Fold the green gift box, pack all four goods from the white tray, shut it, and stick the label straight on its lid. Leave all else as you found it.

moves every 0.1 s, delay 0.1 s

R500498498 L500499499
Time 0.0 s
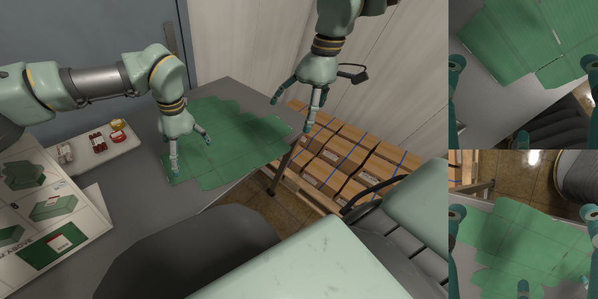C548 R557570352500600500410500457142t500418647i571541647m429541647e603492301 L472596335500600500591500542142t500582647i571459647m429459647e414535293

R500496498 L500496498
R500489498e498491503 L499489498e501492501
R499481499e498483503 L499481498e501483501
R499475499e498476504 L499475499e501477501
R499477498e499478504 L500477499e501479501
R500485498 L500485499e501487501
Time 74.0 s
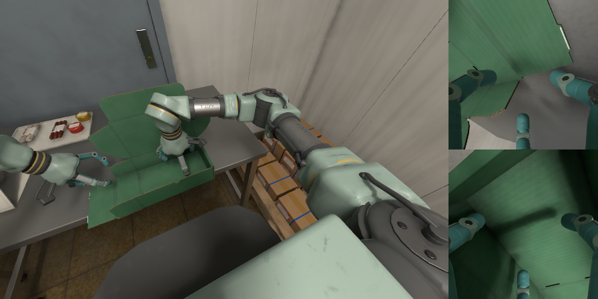C548 R462625346497600507444504417103t500440647i552530647m449529647e533569347 L401622327536587532418546466074t500545647i539477647m461478647e368575238

R499529504493500497500 L539498472499500502500
R500519501 L536498469499499503500e496497489
L540498473498499506500e499497500
R503512499 L545498486498499509500
Ri498501501m498501501 L548498501498499512500
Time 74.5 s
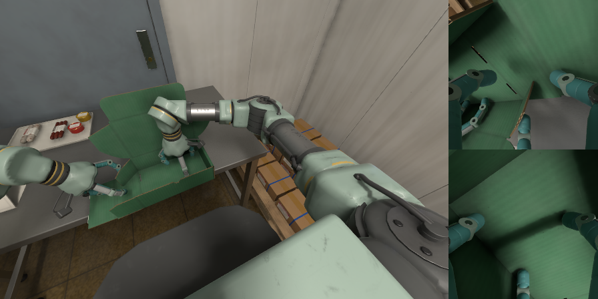C547 R461630348499600500445499417103t500440647i553529646m450529646e531572348 L416622318531590531416541465075t500545647i539477647m459478647e367575237

Rt500501500 L545498516499498514500m503499500
Ri497501501m497502501 L540498526500498515500m503498500
L529498532501498514500m503498500
L520498532501498511500m502498500
Ri496501501m496502501 L510499524501499508500m501498500
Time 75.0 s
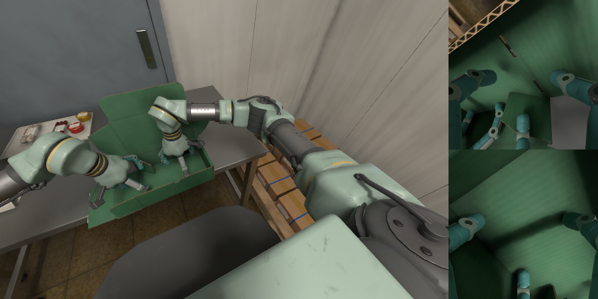C548 R460629348499600500445499417103t500440647i553530646m450529646e531572347 L429622327513594532411525462073t500545647i539477647m463478647e374573257

L503499510500499503500
R502512499 L489499485499501495500m499499500
Ri496501502 L474500463498502486500
Ri495500502m495502501 L454500453497503482500m498500500
L442498452497503483500m498501500
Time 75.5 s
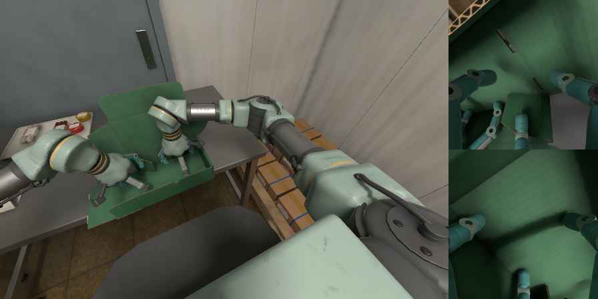C548 R460629348499600500445499417103t500441647i553531646m450530647e531572347 L425622322520593530413531463074t500545647i539477647m462476647e370574248

Rm495502500 L442493447493501491500
L454490439490500499500m499501500
Ri494500502m494502500 L484490435490499503500e487479454
L513494441e492486467
L533497471497500502500
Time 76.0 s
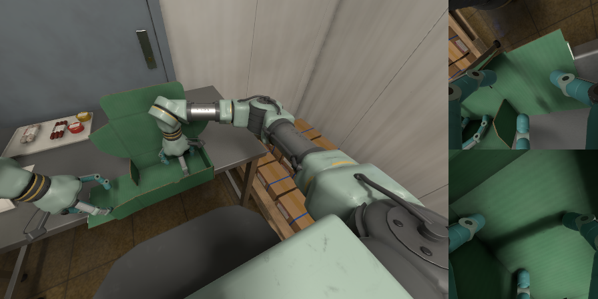C547 R461630348499600499445499417103t500440647i553530647m449529647e531572348 L411619299526594521414532460073t500545647i538478647m461477646e363569225

Rm493503500 L536499504i501500500
L520499528
Ri494500501 L500499538499500501500
Ri494500501 L488498539
L488498541498500502500
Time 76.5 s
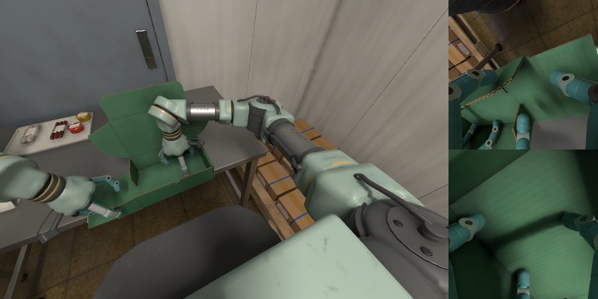C547 R460629348499600499445499417103t500441647i553530647m449530646e531572347 L417619305524595520414531460074t500545647i540478647m461477646e365570234

L498499542498500502500
Rm493503500 L509499543496500503500i498500500
Ri493500501 L521500539495499502500i497500500
L529500533494499502500i496500500
Rm493504500 L537500522494499501500
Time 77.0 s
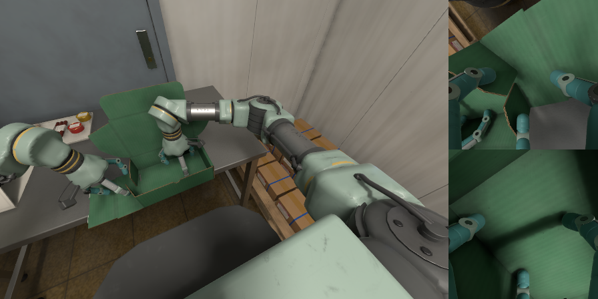C547 R460629348499600499445499417103t500440647i552530646m449529646e531572347 L420619320522596515413526458075t500545647i540478647m461478646e371569252

L541500512494500501500i496499500
Rm492504501 L540500501495500501500
L535501495495500501500i499498500
Rt500499500m492504500 L523500494497500501500
L509500496i501498500
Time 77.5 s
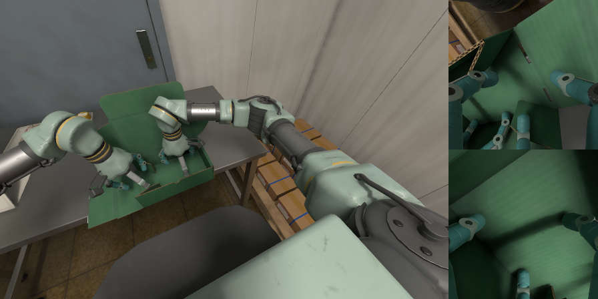C548 R460629348499600499445499417103t500441647i552531646m449530647e531572347 L434619322521598508413522456072t500545647i536478647m461478646e377569263

Ri493499502 L483499501502500500500i502498500m500499500
L459499502505500499500i503499500
Rm492504500 L443499491509500498500i503500500
Ri492499502 L438498475510500498500i503500500
Rm495502500 L438498462509500497500i502501500
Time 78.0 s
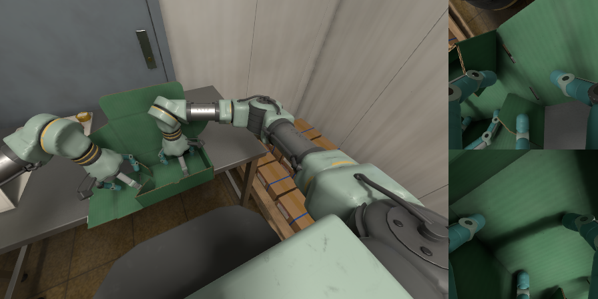C548 R460629348499600499445499417106t500440647i552530647m446531647e531572347 L420619320522596514413526458074t500545647i539477647m462477646e371569251

L440496456507500494500i501501500
Rt500503500i494498500m502499500 L450495452507501484500i500501500
Rt500507500i491495500m508496500 L463492448509501473500m500501500
Rt500508500i490494500m510495500 L475489446512501465500
Ri490495501m509495501 L482488449513501463500
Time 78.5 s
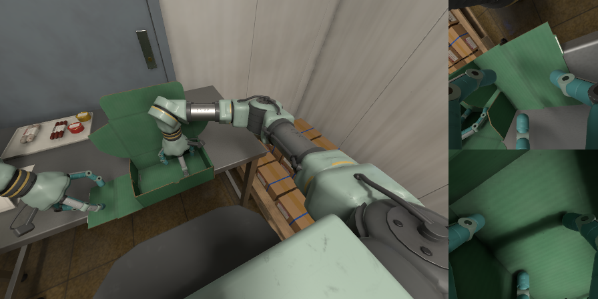C547 R460630348500600500444500417104t500442646i554529646m447530646e531572347 L402617299548583526425555464074t500545647i539478647m461478646e363570218

Rt500505500i491496501m507496501 L488490464510500472500
Rt500502500i493498501m505498501 L494493481
Rt500500501i494499501m504499501
Ri495499501m503499501
Rt500499501i496500501
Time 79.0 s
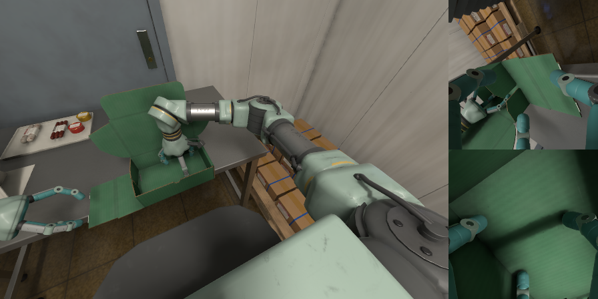C547 R460630348500600500444500417103t500443646i554529645m447530646e531572348 L400614292563571532437571468074t500545647i539478647m461478646e364570203

Rm502499501
Rt500498500
hold
Ri497500501
Rm501500501 L501500501
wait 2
L502520500
L504538500e502511503
Rt500497500 L511548502
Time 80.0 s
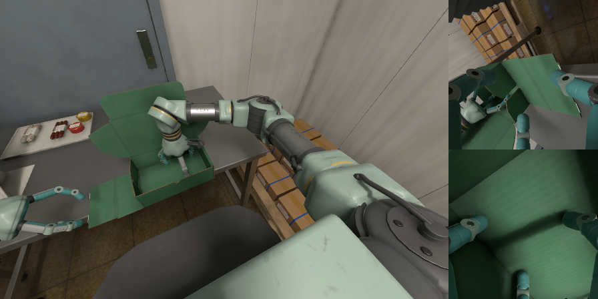C547 R460630348499600500444500417103t500443646i554529645m447530646e531572348 L400617292563571532437571468074t500545647i539478647m461478646e364571204

L517540506
L523520510
L524499510502501501500
L520477505508508504500
L515463497517518508500
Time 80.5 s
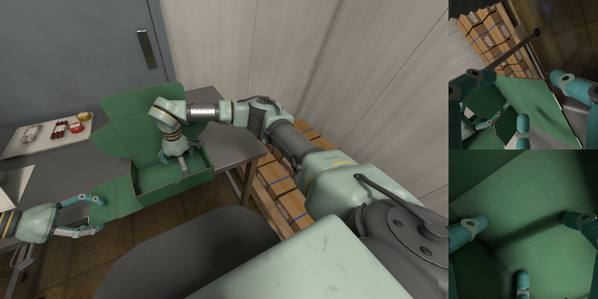C547 R460630348499600500444500417103t500443646i554529645m447530646e531572348 L407628295563570532437571469074t500545647i539478647m461478646e364576207

L512460490527529513500
L512464487534538517500t500499500
L512471486539543520500
L511476487541547521500
L509481490541548523500
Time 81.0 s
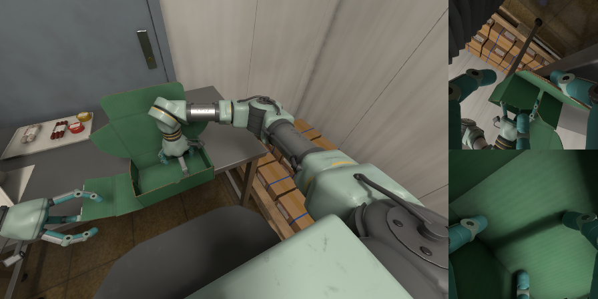C547 R460630348499600500444500417103t500443646i554529645m447530646e531572348 L412615291563571533422557526074t500545647i539478647m461478646e364570202

L507485493540549524500
L506489497540549525500
L505491501539550525500t500499500
L504492507539551524500
L504492513539551524500
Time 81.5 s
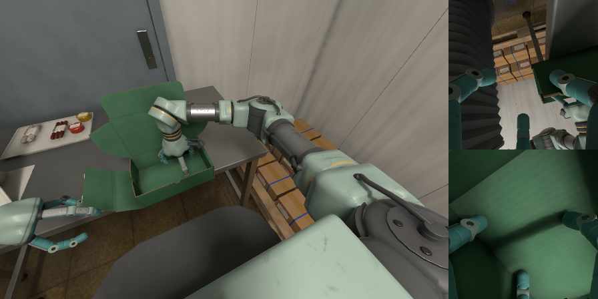C547 R460630348499600500444500417103t500443646i554529645m447530646e531572348 L414610289560574531452502588074t500545647i539478647m461478646e363569203

L504493519538552523500
L506494525538552523500e499503532
L508495532537553523500
L510495537536553523500t500502500
L514495542534552523500
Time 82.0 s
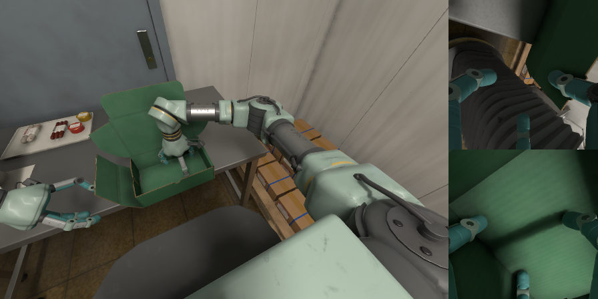C547 R460630348499600500444500417103t500443646i554529645m447530646e531572348 L416607297556578528526451583073t500543647i539478647m461478646e363570216

L516497544531549522500t500503500
L517502539522536517500
L516508530513521511500t500503500
L516513522504509508500
L516515517498503509500
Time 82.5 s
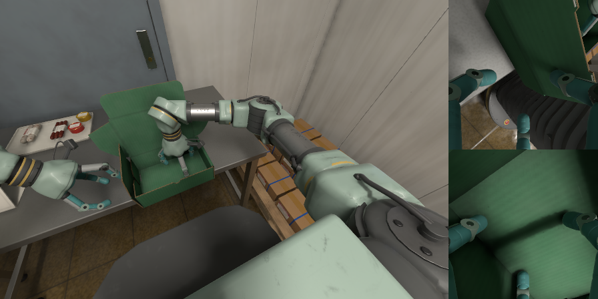C547 R460630348499600500444500417103t500443646i554529645m447530646e531572347 L421608312551582526572443538074t500545646i539478647m461478646e365571233

L520514515492501517500
L522511514487500525500
L518508511488499523500t500501501
hold
Lt500501501
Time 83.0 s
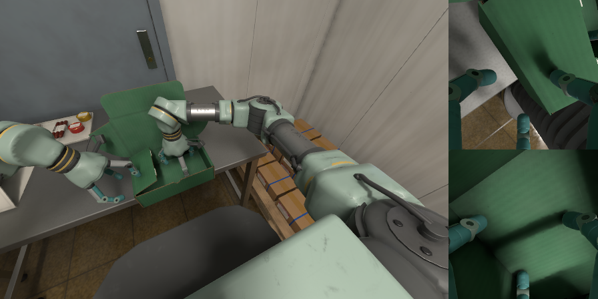C547 R460630348499600500444500417103t500443646i554529645m447530646e531572347 L427613317532594516584465541074t500545646i539478647m461478646e370566251

L501501499499499503500
L501500499
hold
hold
L504501504497500505500t500495500i496502500m504502500
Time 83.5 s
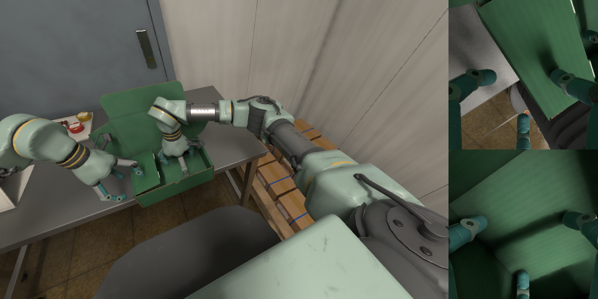C547 R460630348499600500444500417103t500443646i554529645m447530646e531572347 L427613317528595515585469543074t500546647i539478647m461478646e371566252

L506503507494500511500t500495500
L508506508492500515500t500495500i496502500m504502500
L507509507491499517500t500494500i496502500m504503500
L505512504491499518500t500495500i496502500m504503500
L504514502491499517500t500495500i496502500m504502500
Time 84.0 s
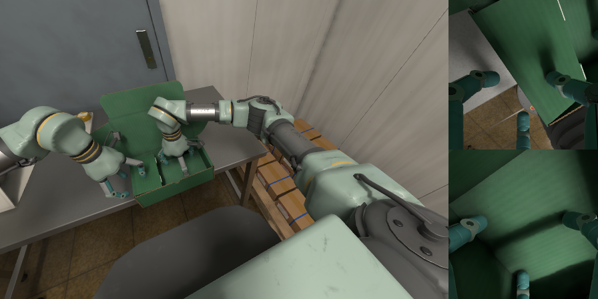C547 R460630348499600500444500417103t500443646i554529645m447530646e531572347 L429615319514599507588485544062t500539647i534480647m466481647e376560263

L502515501493500515500t500495500i496503500m504502500
L502517501495500511500t500501500i495503500m504502500
L501519500496500508500i495503500m504502500
L501519500497500505500i495502500m504502500
L501518500497499505500i495502500m504502500
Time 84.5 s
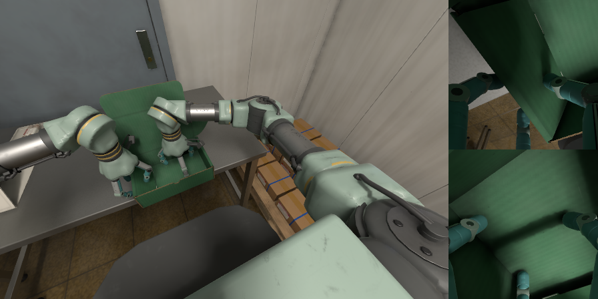C548 R460630348499600500445500417103t500443646i554529645m447530646e531572347 L429621319497600499589503545052t500537646i528484647m472484647e382559271

L501515500497499506500i495503500m504502500
L501511500497500505500t500500501i496503500m504503500
L501508500498500504500t500500501i496503500m504503500
Lt500499500i495503500m504503500
L500504499t500499499m504502500
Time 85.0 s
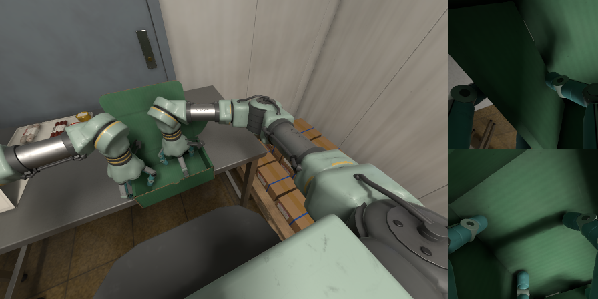C548 R460630348499600500445500417103t500443646i554529645m447530646e531572347 L429626319491600496589510545043t500539647i521488647m478488647e384560274

L499502499500500499500i495503500m504502500
L499501499501500498500i495503500m504502500
L498500499501500497500t500500501i495503500m504502500
L498499499502500497500i495503500m504502500
L498498499503500493500i495503500m504502500
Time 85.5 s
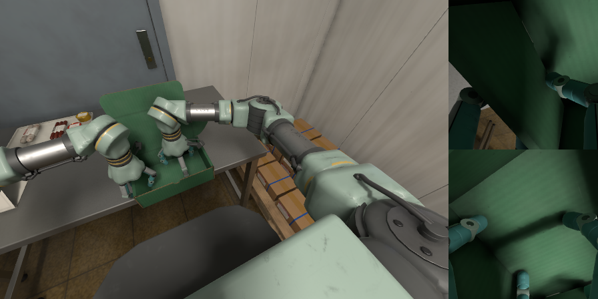C548 R460630348499600500445500417103t500443646i554529645m447530646e531572347 L429626319493600497589508545034t500539647i515492647m484491647e383561272

L498497499506500488500t500499499i495503499m504503500
L497497498508500484500t500499499i499501499m505503500
L497496498509500482500m505503500
L497496499509500481500t500499499m505503499
L497495499509500481500t500499500m506504499
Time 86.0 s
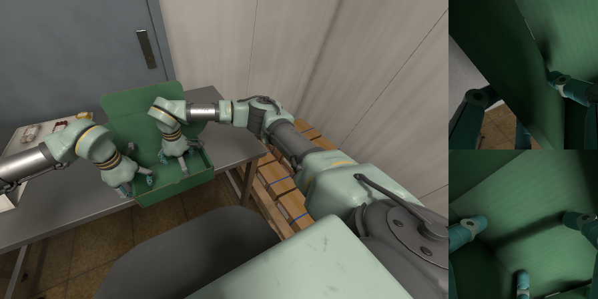C548 R460630348499600500445500417103t500443646i554529645m447530646e531572347 L429626319510599505589489545030t500541647i512493647m489493648e376566261

L497496499510500481500t500499500m506504499
L497496499509500483500t500499500m506505499
L498497499507500487500t500494499i494504497m507506495
Lt500484496i483510489m517512486
Lt500475492i475515481m526518477
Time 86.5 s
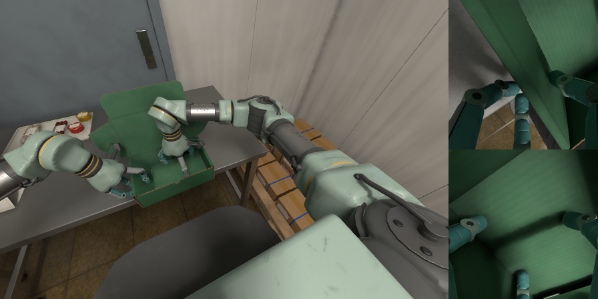C547 R460630348499600500444500417103t500443646i554529645m447530646e531572347 L428624318532593517583464542025t500542647i509494645m495494647e371573250

Lt500475491i475515479m525518476
Lt500480493i474515480m527517477
Lm527517477
Lt500481493
Lt500480492i473515479m528518476
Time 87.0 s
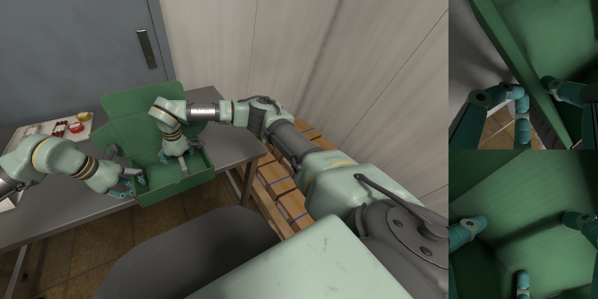C547 R460630348499600500444500417103t500443646i554529645m447530646e531572347 L428624318533593517583463542013t500531645i507497644m497496645e371573249

L504499502499500503500
L505500502496500509500
L506502503493500515500m528518475
L507503503490501519500i472515478
L507505503489500521500
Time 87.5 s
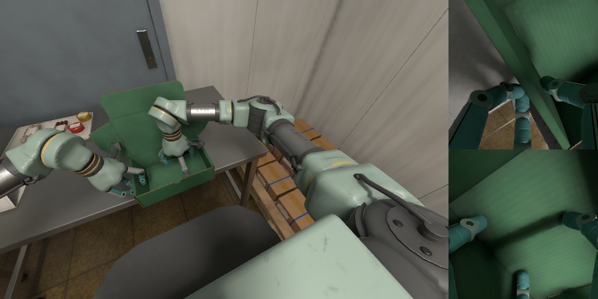C547 R460630348499600500444500417103t500443646i554529645m447530646e531572348 L428624319521597512586476544012t500530644i506497645m497496646e373569256

L506507503489500521500m529518474
L505508502490500518500t500483494
L503509502493500513500
L502508501498500504500
L500507499503500494500
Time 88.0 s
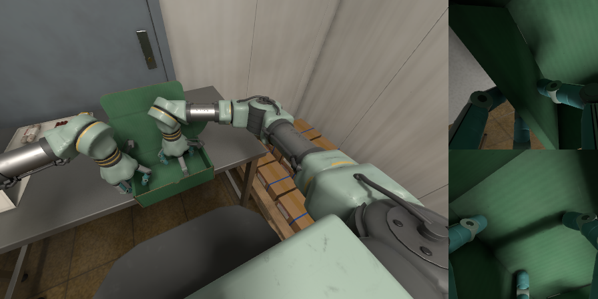C547 R460630348499600500445500417103t500443646i554529645m447530646e530572348 L428624319502600502589498545011t500526641i506495646m497495647e379562268

L498506499506500486500m529520473
L497505498508500482500t500486496
L497504498509500480500
L498502499510500479500t500483494
L499501499509500482500
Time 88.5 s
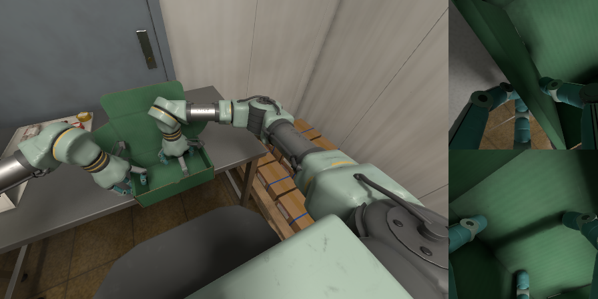C547 R460630348499600500444500417103t500443646i554529645m447530646e531572348 L428624319524596512586473544012t500530644i506496645m497496646e373569255

hold
hold
hold
hold
hold
L505501502496500507500
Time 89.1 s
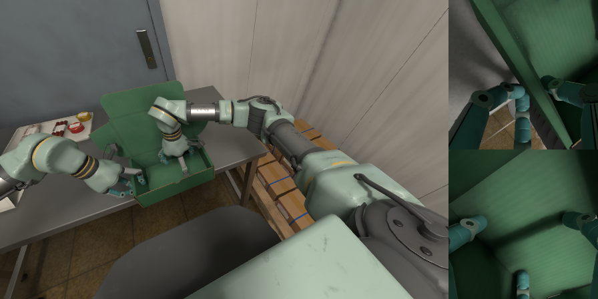C547 R460630348499600500444500417103t500443646i554529645m447530646e531572347 L428624318532593517583464542013t500531645i506497645m497497646e371572250

L506502503492500515500
L508504504488501523500
L508506504487501526500t500479492i472516477m530518474
L508509504486500528500
L507511504487500527500m530519473
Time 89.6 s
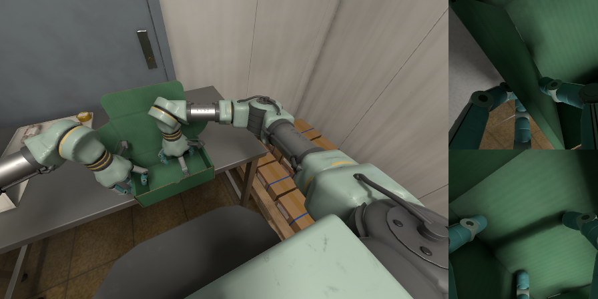C547 R460630349499600500444500417103t500443646i554529645m447530646e531573348 L428624319507600504589491545011t500527643i506496646m497496647e378563265

L504511503491500518500t500483494i472517476
L501510501496500507500t500485495
L499510500501500497500
L498509499503500492500t500487497e490519485
L498508499504500491500
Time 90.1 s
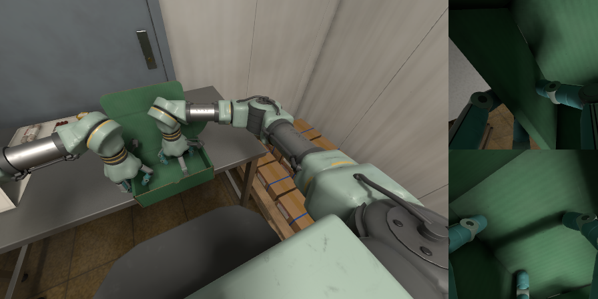C547 R460630349499600500445500417103t500443646i554529645m447530646e530573348 L428624320498600500589502545011t500525642i506494646m497494648e381560270

L498507499504500490500t500486496
L498506499505500488500
L498504499507500485500
L498503499508500483500
L499502500509500482500t500483494
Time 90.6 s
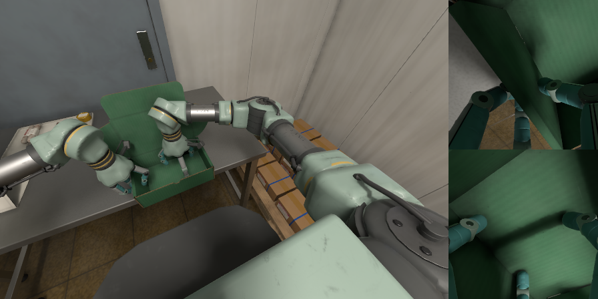C547 R460630348499600500445500417103t500443646i554529645m447530646e531573348 L428624319516598508588482544011t500528644i506496646m497496647e375568260

L500501500507500486500t500482493
hold
Lt500480492
hold
Lt500479491i471517476m531519472
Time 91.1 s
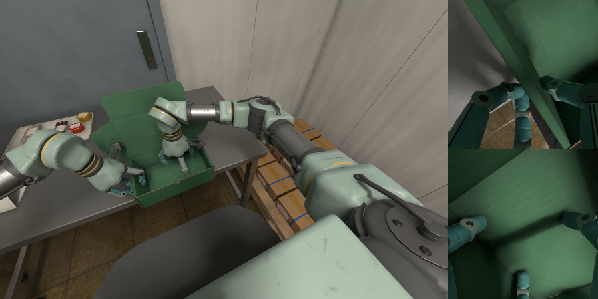C547 R460630348499600500444500417103t500443646i554529645m447530646e531573347 L428624319527595514585470543012t500530645i506497646m497497647e372572253

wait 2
L504502503496500507500
L506504503492500516500i471517475
L507506504488500523500m531519472
L507509504487500526500
L506514503487500525500
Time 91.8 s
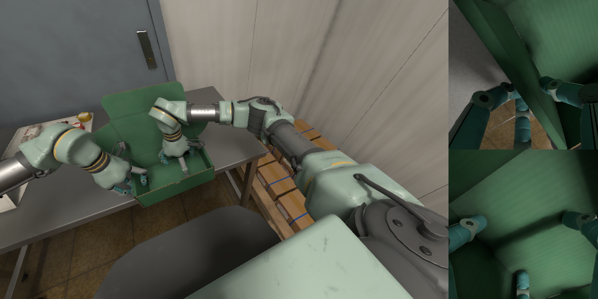C547 R460630349499600500444500417103t500443646i554529645m447530646e531573348 L428624319509600505589490545010t500528643i506496646m497496647e377565264

L504518502489500523500t500482493
L502519501492500517500i471518475
L500519500495500510500t500485496
L499519499498500502500
L497518499500500496500m531523470
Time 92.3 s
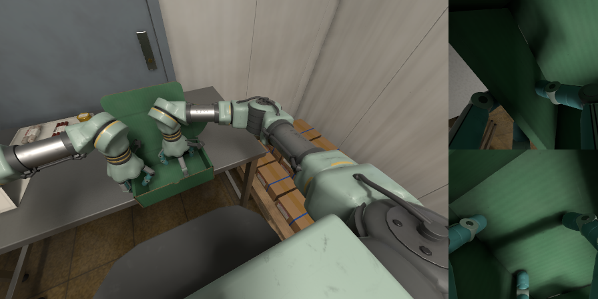C547 R460630349499600500445500417104t500443646i553529645m446530646e530573348 L428625320490599497589511545011t500523640i506493647m497493648e384559275

L497517498502500493500
L497516498502500492500
L497516498503500491500
L497515499503500491500
L497514499504500489500
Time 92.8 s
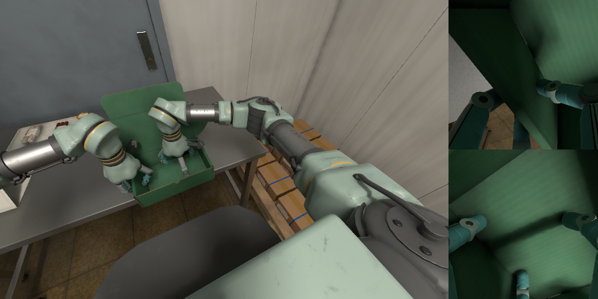C547 R460630349499600500445500417104t500442646i553529645m446530646e530573348 L428625320501600502589498545010t500526642i506495646m497495648e379563268

L497513499505500488500t500484495m531521471
L497511499506499486500t500483494
L498510499506499486500
L499510499504500490500
Lt500480492
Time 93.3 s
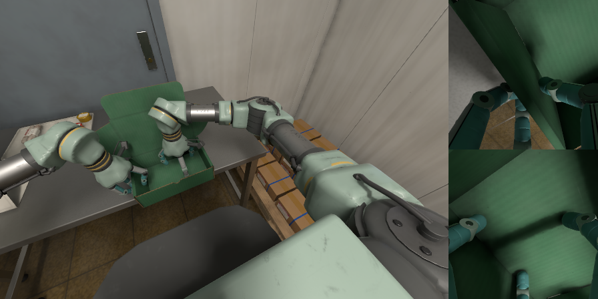C547 R460630349499600500444500417104t500442646i553529645m446530646e531573348 L427625319519598510587479544011t500529644i506497646m497497647e373569257

hold
L502508501
hold
hold
L502506501497499504500t500484494i476513482m526516479
L502504501495499509500t500488496i481510487m521513484
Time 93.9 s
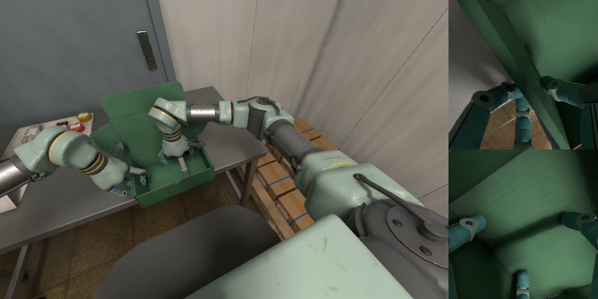C547 R460630349499600500444500417104t500442646i553529645m446530646e531573348 L427625319521597511587476543012t500530645i506497646m497497647e373570257

L503505501493499513500t500491498i484508490m518511488
L503506501493500515500t500493499i487507492m515509490
L503508501492500515500t500495500i488506494m514508492
L503510501492500515500t500496500i490505495m512507493
L503511501492500515500t500496499i490504495
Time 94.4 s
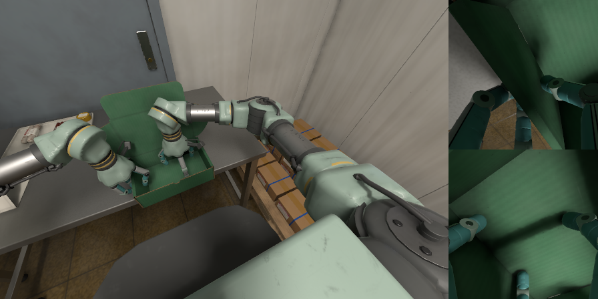C547 R460630348499600500444500417104t500442646i554529645m446530646e531573348 L428625319505600503589495545013t500532646i507498647m496498648e378564266

L503511501492500515500t500496499i491504495m511506494
L502510500494500512500i491504496m510506494
L501508500t500496499i492504496
hold
Lm509507494
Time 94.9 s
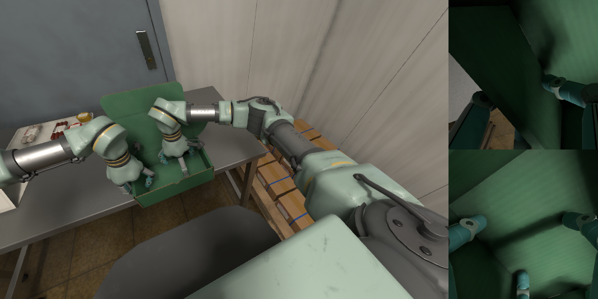C547 R460630348499600500444500417104t500443646i553529645m446530646e530573347 L428627319492600497589509545016t500534646i507496647m496496648e383561272

Lt500496500
Li492504496
L499506499t500496500i493504496m508506495
L499507499t500497500i494503497
Lm507505496
L499508499
hold
Li495503497
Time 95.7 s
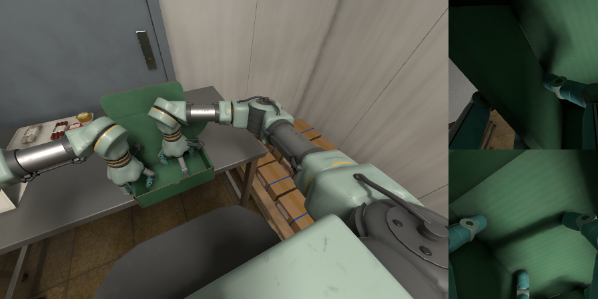C547 R460630348499600500444500417104t500443646i553529645m446530646e531573347 L428628319492600497589509545017t500535646i507496647m496496648e383561272

Lm506505496
Lt500497500
L498505498
Li495502498
Lt500494499i492504496m509506495
L499503499t500486497i483509490m518511488
L499501499t500477492i474514480m527517477
L499499499t500472490i469517474m532519471
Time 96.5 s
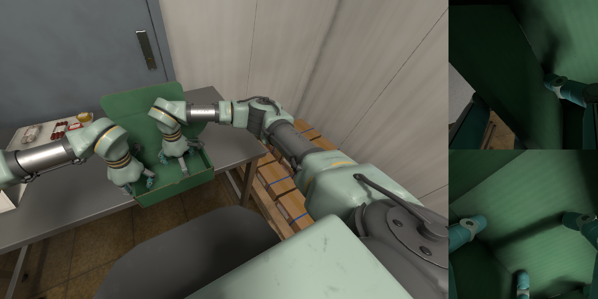C547 R460630348499600500444500417104t500443646i553529645m446530646e531573347 L428628319492600497589509545015t500535646i507497647m496497648e383561272

L499498499499499501500
L500497499500500499500
L501496500502500496500m532516471
L502496500503500494500t500486494i468513475m532515472
L501495500504500493500
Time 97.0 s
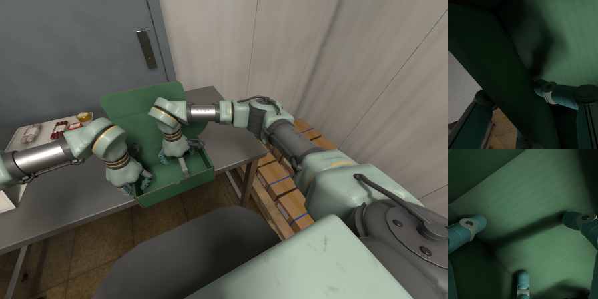C548 R460630348499600500444500417104t500442646i554529645m447530646e531573347 L427628318494600497589507545005t500522643i507502646m497502647e382562270

L501495500504500493500t500485493e491511487
L501495500504500493500i467513474e491510487
L501494500504500493500t500484492
L501494500504500493500
L502494501503501494500i467513473
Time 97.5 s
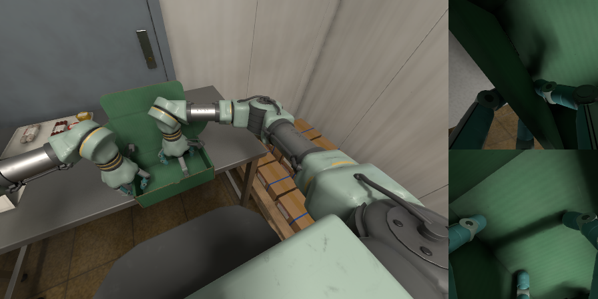C548 R460630348499600500444500417104t500442646i554529645m447531646e531572347 L427627318503600502589497546006t500522644i506502646m496502647e379565265

L502494501t500483492
hold
hold
Li467514473m533515471
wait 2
L503495501499500503500
L504497502497500507500
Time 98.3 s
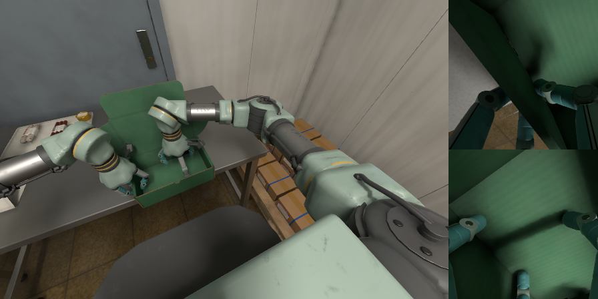C548 R461630348499600500444500417104t500442646i554529645m447531646e531572347 L427627318506600503589493545006t500522644i506502647m496502647e378566264

L504498502495500510500
L505499502494500512500t500483491
L505500502494500512500
L505501502494500512500
L504502502496500509500t500484492
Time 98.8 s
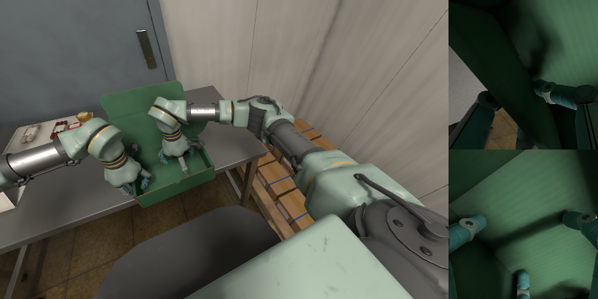C548 R460630348499600500444500417104t500442646i554529645m447531646e531572347 L428627318492600496589509545005t500521644i506502647m496502648e383561272

hold
Li467515472
hold
hold
L503502501499500501500t500492496i481508488m519509487
L503503501499500502500t500499500i499500500m501500500
